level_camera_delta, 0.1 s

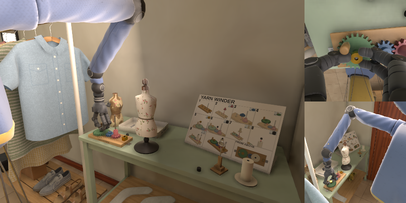R -327 418 1000, -1 100 0, 78 1 -62, 14, tips 0 -20 158, 15 15 159, -15 18 160. Base. Camera 469, 0 24 97, 100 1 0

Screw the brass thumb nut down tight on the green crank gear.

R501499500499553500486t500515493i500491496m500487494 B500500500
